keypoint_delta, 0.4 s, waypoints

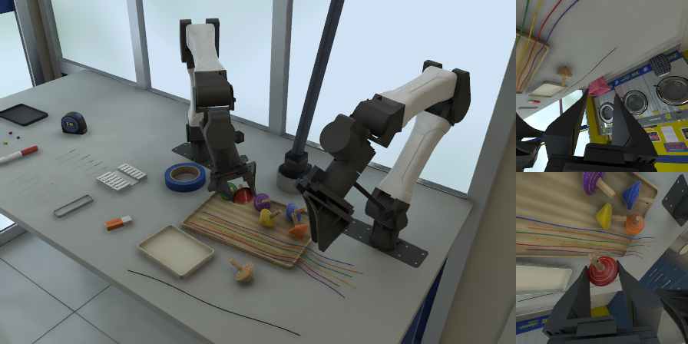R -20 633 888, 33 90 -27, 94 -34 3, 48. L 130 598 693, -55 75 -37, 15 -35 -93, 44. Camera 750, 1 54 84, 100 -2 0

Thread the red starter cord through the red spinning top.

R491456486543449418518422415 L478509500534557574585536535
